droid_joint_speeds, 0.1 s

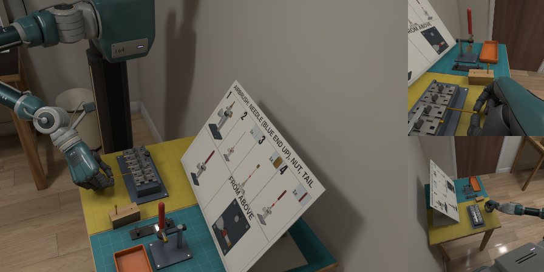R joints 89 80 -112 119 41 -26 98, 512 -222 31, 17 57 -80, 96 -28 1, 0, tips 17 35 106, 19 53 108, 7 43 70, -10 41 62, -21 40 56. Torso joints 604. Camera 1161 -407 703, -64 47 -61, 55 83 7

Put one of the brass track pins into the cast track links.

[-0.02, -0.01, 0.01, 0.02, -0.06, -0.02, 0.06, 1.00, 0.000, 0.000, 0.000, 0.000, 0.000, 0.000, 0.000, 0.000, 0.000, 0.000, 0.000, 0.000, 0.000, 0.000, 0.000, 0.000]
